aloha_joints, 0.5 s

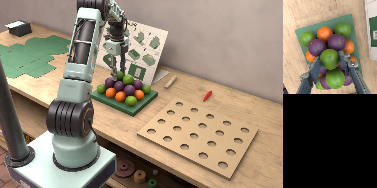R joints -22 41 4 80 -3 59 -63, 555 242 123, -1 0 -100, 100 -1 -1, 51. Torso joints 354. Base. Camera -401 -537 842, 69 46 -56, 56 -83 0
[-0.381, 0.723, 0.075, 1.398, -0.051, 1.031, -1.096, 0.37, 0.354, 0.000, 0.000, 0.000]

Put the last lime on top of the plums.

[-0.383, 0.726, 0.074, 1.394, -0.054, 1.034, -1.097, 0.45, 0.354, 0.000, 0.000, 0.000]
